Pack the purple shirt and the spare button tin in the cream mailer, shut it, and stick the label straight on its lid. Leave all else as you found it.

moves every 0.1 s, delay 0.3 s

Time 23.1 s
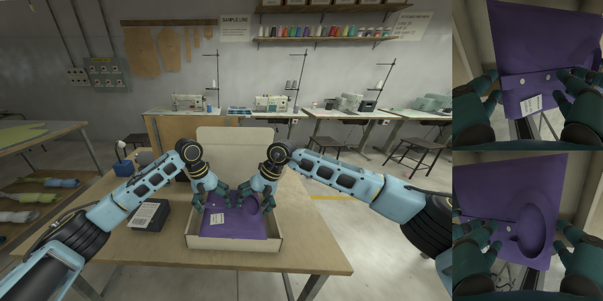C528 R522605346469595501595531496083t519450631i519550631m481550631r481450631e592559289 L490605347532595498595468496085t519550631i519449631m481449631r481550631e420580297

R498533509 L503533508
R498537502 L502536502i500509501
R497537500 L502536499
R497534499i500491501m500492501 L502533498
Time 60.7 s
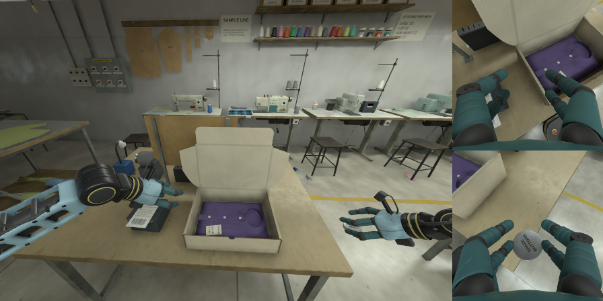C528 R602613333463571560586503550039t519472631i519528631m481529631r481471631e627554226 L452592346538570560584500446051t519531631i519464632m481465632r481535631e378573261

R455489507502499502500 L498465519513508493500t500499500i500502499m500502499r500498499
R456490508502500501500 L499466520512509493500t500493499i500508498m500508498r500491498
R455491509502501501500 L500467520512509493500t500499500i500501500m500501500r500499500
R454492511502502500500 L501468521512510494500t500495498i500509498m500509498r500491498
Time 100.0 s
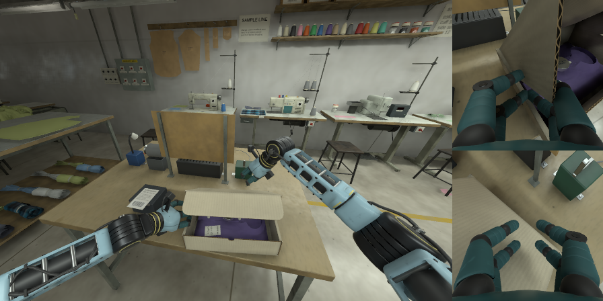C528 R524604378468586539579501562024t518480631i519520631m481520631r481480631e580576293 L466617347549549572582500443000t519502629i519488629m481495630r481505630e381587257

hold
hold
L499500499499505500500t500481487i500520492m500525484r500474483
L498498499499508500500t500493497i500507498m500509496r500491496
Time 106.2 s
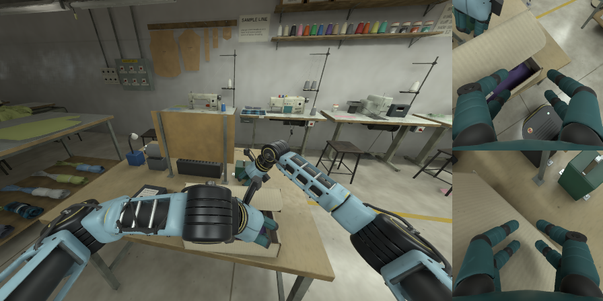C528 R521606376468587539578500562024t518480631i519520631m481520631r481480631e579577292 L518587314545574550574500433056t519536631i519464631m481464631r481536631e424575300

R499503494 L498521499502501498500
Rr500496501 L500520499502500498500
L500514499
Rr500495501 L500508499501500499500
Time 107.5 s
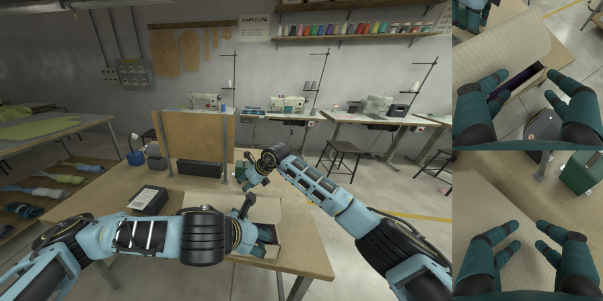C528 R521608373470586540580500560024t518480631i519520631m481520631r481481631e582579291 L517598314548571552573500432055t519536631i519464631m481464631r481536631e419582296

R501503495500501500500 L498518495i500498500
R500504495 L499519497
R500504495 L500519498
R500504495 L500519499i500497500
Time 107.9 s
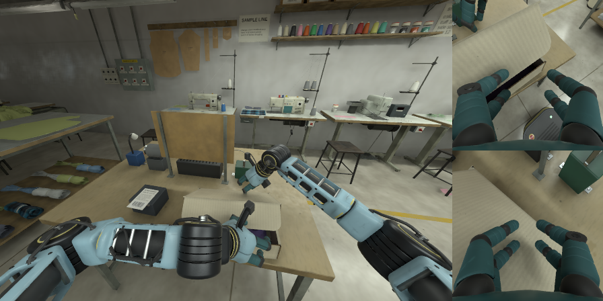C528 R521609372470586541581500559024t518480631i519520631m481520631r481479631e583580291 L517602313549571551572500430055t519536631i519465631m481464631r481536631e417583295

R500504496r500496501 L500519501
R500504496r500497501 L500519502i500497500
R499504496 L500519503
R499504496 L500519504i500496500
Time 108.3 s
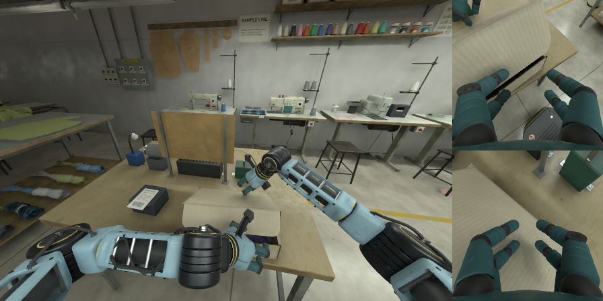C528 R521610371470586541581500558024t518480631i519520631m481520631r481479631e584580290 L517609312549571550571500430055t519536631i519465631m481464631r481536631e416587294

R499505496 L500519504e497505496
R500505496r500497500 L501519505i500495500e497504497
R500506496 L501519505
R500505496 L500515504
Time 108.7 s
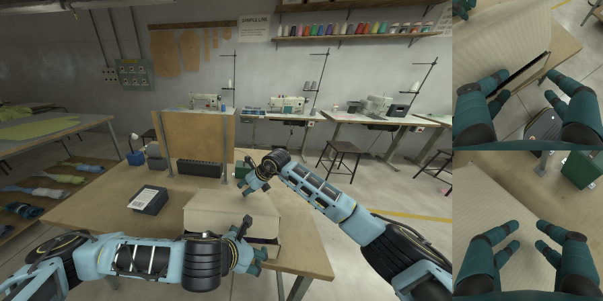C528 R521611370470586541581500558024t518480631i519520631m481520631r481479631e584581290 L517615314549571551572500430054t519536631i519465631m481464631r481536631e415589292

L500510503i500495501
hold
Li500494501
hold
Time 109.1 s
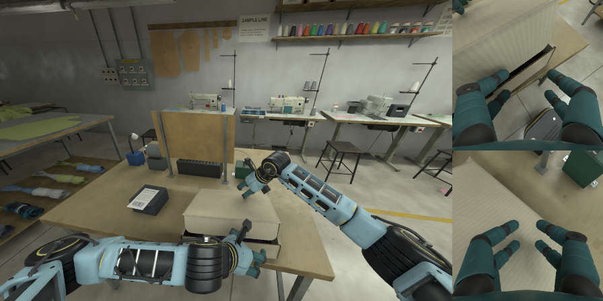C528 R521613369470586541581500558024t518480631i519520631m481520631r481479631e585582289 L517620315549571551571500430054t519536631i519465630m481464631r481536631e414591291

Rr500498501
R500501499 Li500493501
R499504497 L500504500
R498507496500499499500 L500508500500499500500
R498509495 L500508500
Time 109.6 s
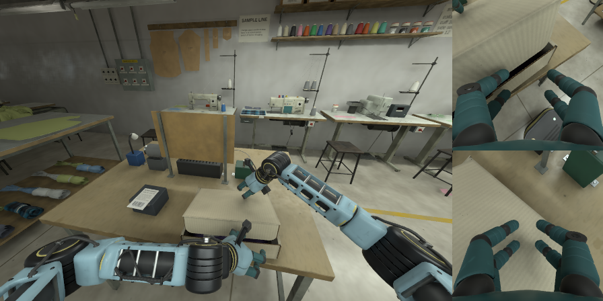C528 R521613369470586541581500558024t518480631i519520631m481520631r481479631e585582289 L517621315549571551571500430054t519536631i519465631m481464631r481536631e414591291

R499510495 L500504499
R500511496 L499499496i500492500
R501511496r500495502 L497494492
R501510496r500494502 L495489486
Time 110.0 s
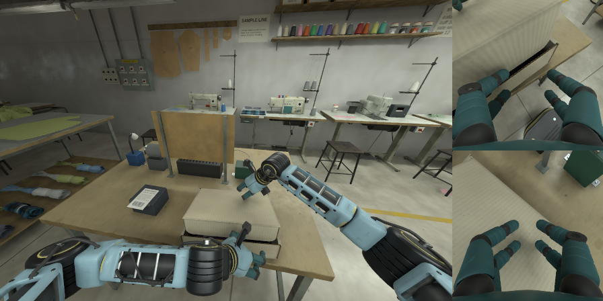C528 R521614369470586541581500559024t518480631i519520631m481520631r481481630e585583289 L517623315549571551572500431055t519536631i519465631m481464631r481536631e414593290

R501510497 L493484483
R501510497r500493502 L493481485
R500509497e499508498 L493479488i500502500e495490503
R499510497r500494502 L493478492i500505500
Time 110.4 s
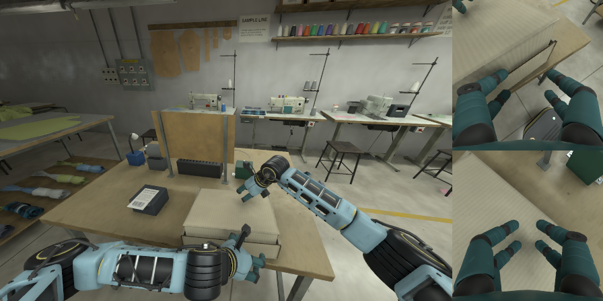C528 R521616368470587541581500559024t518480631i519520631m481520631r481482630e586584288 L516622313549571551572500431057t519536631i519463631m481464631r481536631e414593290

R499510497 L493479494
R499508498r500494502 L495485496i500504500
hold
hold
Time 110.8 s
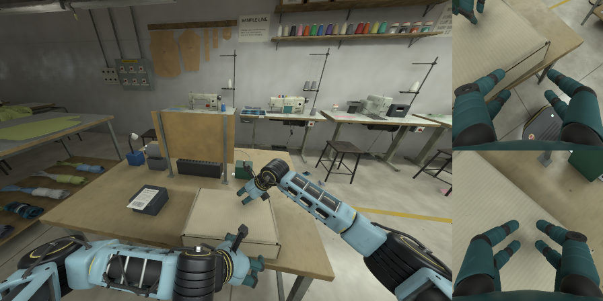C528 R521619367471587540581500559024t518480631i519520631m481520631r481480631e586586287 L513615309549571551572500431059t519536631i519461631m481464631r481536631e412590290

hold
hold
R504495499r500496501 L494514501
R508486498 L488529502
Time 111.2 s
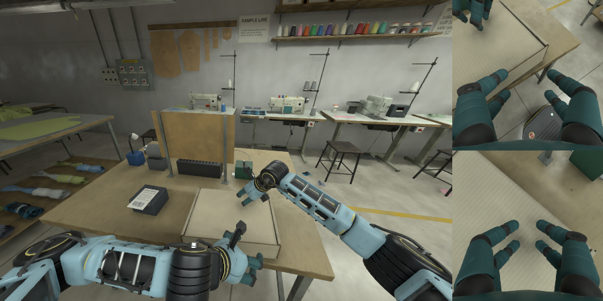C528 R521620367471587541581500559024t518480631i519520631m481520631r481479632e586586287 L512612308549571551572500431056t519536631i519464631m481464631r481536631e412589291

R513475498 L483543503e476511479
R514467497r500501499 L480548503500499500500e474510477
R513468497r500503499 L481546503
R511474498 L483540506
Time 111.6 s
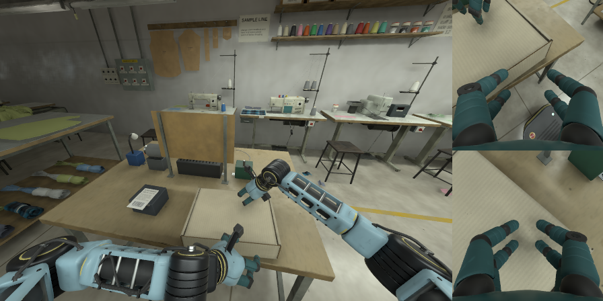C528 R522618366471587540581500559024t518480631i519520631m481520631r481476632e586586287 L510617309549571551572500431056t519536631i519464631m481464631r481536631e409590288

R508483499r500503499 L487529511
L490520515
Rr500501500 L492511518
L493505520
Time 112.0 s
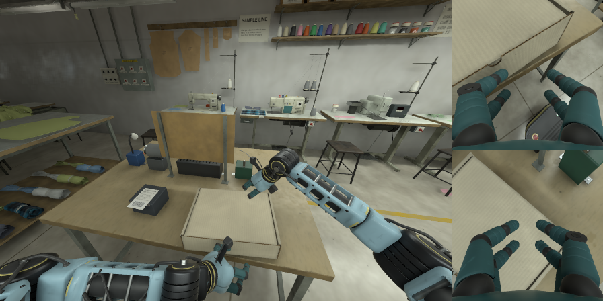C528 R527608366471587541581500559024t518480631i519520631m481520631r481479631e590582287 L504633311548571551573500431056t519536631i519464631m481464631r481536631e401593281

L494501521
L493500519i500497500e496491502
L489496510e491489499
L484491499
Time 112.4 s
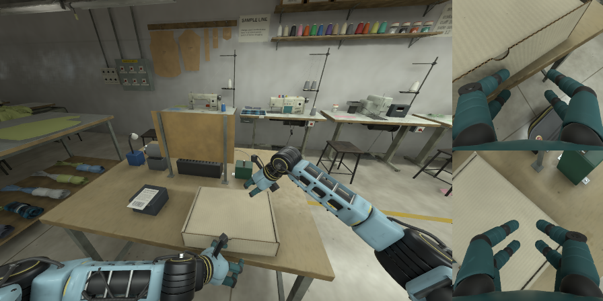C528 R527607366471587540581500559024t518480631i519520631m481520631r481480631e590581287 L502636317548571551573500431054t519536631i519466631m481464631r481536631e400593280

L480487488i500497500
L479486482i500499500
L484490485
hold
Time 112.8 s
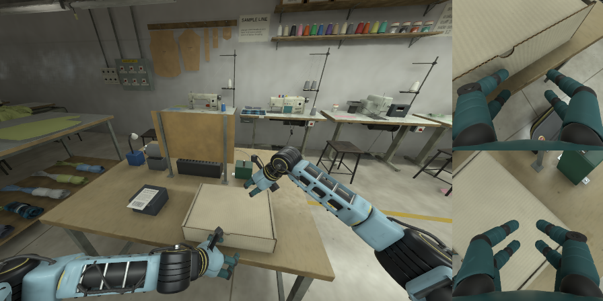C528 R527607366471587540581500559024t518480631i519520631m481520631r481480631e590581287 L497634319548571551573500431056t519536631i519464631m481464631r481536631e395589278

hold
hold
hold
hold
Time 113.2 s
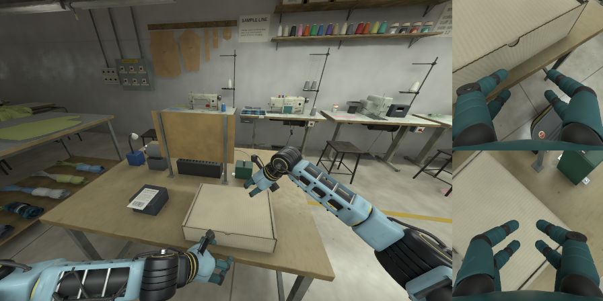C528 R527607366471587540581500559024t518480631i519520631m481520631r481480631e590581287 L493631315548571551573500431056t519536631i519463631m481464631r481536631e392587275

L501491505506502499500t500495500i500511500m500505500r500495500
L502480513512505499500
L503467524520509498500t500495500i500505500m500505500r500495500
L503455532527512498500t500495500i500504500m500505500r500495500
L503445538534515499500t500495500m500505500r500495500e490482497
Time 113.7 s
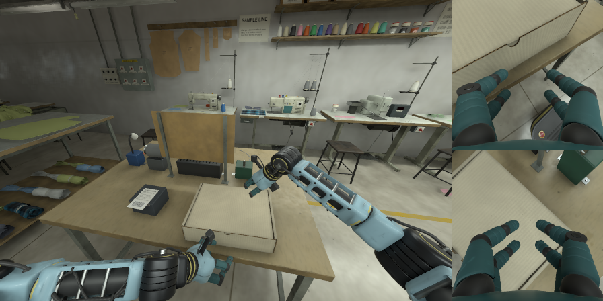C528 R527607366471587540581500559024t518480631i519520631m481520631r481480631e590581287 L493631316549570552572501431053t519535631i519465631m481465631r481535631e391587275

L501438540539517501500t500499500m500502500r500498500e490479497
L499435539543518504500t500493498i500512497m500512497r500489498
L496435535545517507500t500499500i500501500m500502500r500499500
L493439529545516510500t500493499i500508498m500510498r500491498
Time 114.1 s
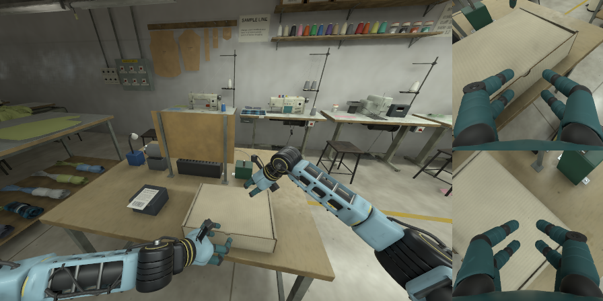C528 R527607366471587540581500559024t518480631i519520631m481520631r481480631e590581287 L495618325557554562564518425039t519528631i519473631m481471631r481529631e389583274

L491442524545515512500t500502501i500495501m500497501r500502501
L489447520545513515500
L488451517544512517500r500504501
L486457514544511519500
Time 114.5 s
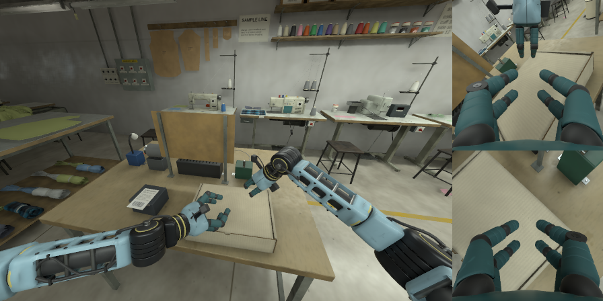C528 R527607366471587540581500559024t518480631i519520631m481520631r481480631e590581287 L494597338567527569547557433029t519524631i519479630m481477630r481524630e386577272

L485463512543510520500
L483468510543508522500
L482473509543507523500
L481478508542506524500
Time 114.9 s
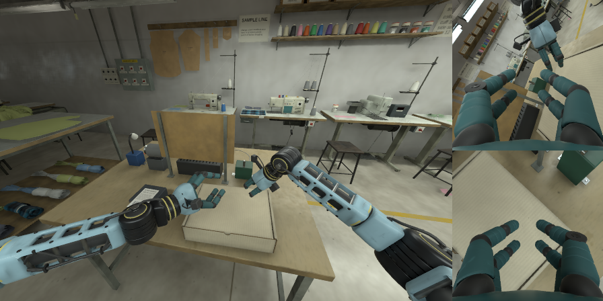C528 R527607366471587540581500559024t518480631i519520631m481520631r481480631e590581287 L490578344575504566523592469035t519526631i519475631m481475631r481525631e382573268

L481483507541505525500
L479489507540504526500e503526491
L477493508540503526500e504528491
L474499509539503527500e505527492
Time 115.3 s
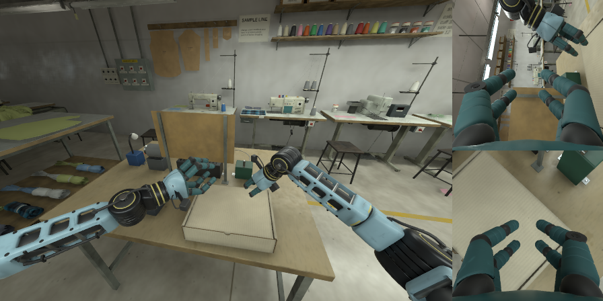C528 R527607366471587540581500559024t518480631i519520631m481520631r481480631e590581287 L485570347580495560500600509036t519526631i519474631m481474631r481526631e381575266

L473502509539503528500
L471506509539503528500
L469509509539503528500
L467514509539503529500
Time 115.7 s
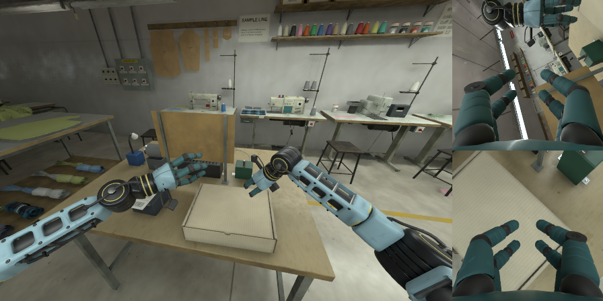C528 R527607366471587540581500559024t518480631i519520631m481520631r481480631e590581287 L478568350585494553474582551036t519526631i519474631m481474631r481526631e382582263

L465518508538504530500
L462522508537504530500
L460525508537505530500
L457530508537506531500
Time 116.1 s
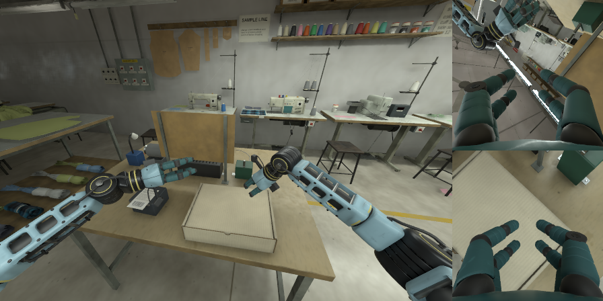C528 R527607366471587540581500559024t518480631i519520631m481520631r481480631e590581287 L466571353588501548455534582036t519526631i519474631m481474631r481526631e383588260

L455533507537507531500
L451538505536507532500
L449541502535508531500
L447543499534510531500
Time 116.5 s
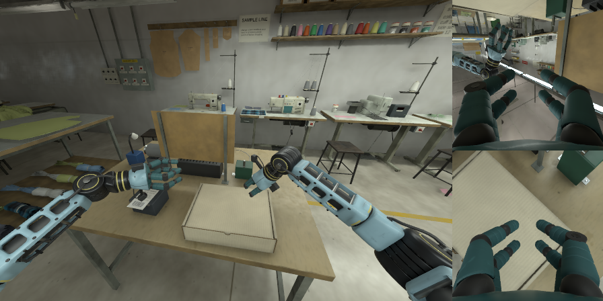C528 R527607366471587540581500559024t518480631i519520631m481520631r481480631e590581287 L455579356589510545456489589036t519526631i519474631m481474631r481526631e384590259

L448543497532511529500
L453540496528510526500
L460535494523509522500
L467529494518508518500
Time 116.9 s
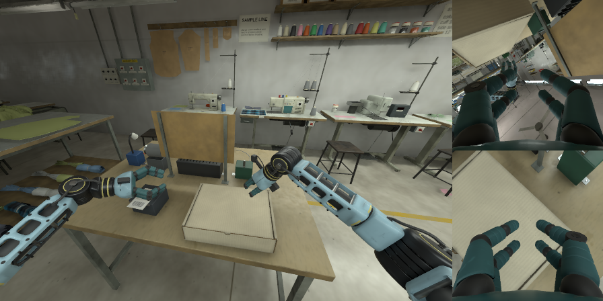C528 R527607366471587540581500559024t518480631i519520631m481520631r481480631e590581287 L436594357587524544479438576036t519526631i519474631m481474631r481526631e384593257

L471526493516507516500
L467528491517508517500
L461533488519510519500
L457537484520512520500
